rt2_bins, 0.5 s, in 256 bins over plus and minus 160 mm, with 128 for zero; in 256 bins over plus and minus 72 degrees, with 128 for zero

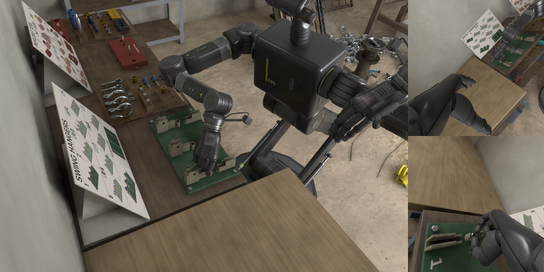R 526 61 25, 15 -4 -99, 77 63 9, 3, tips 18 33 106, 19 58 108, 7 45 66, -10 41 59, -22 41 54. L 326 366 311, 0 0 -100, -87 49 0, 96, tips 15 12 123, 21 -106 124, 4 -106 125, -13 -107 122, -28 -104 102. Base. Camera 999 546 861, -48 -52 -71, -75 67 2

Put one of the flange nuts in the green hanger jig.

0 126 128 127 127 128 134 255 128 128 128 128 128 128 128 128 128 128 128 128 128 128 128 128 128 128 128 128 128 0 128 128 128 128 128 128 128 128 128 128 128 128 128 128 128 128 128 128
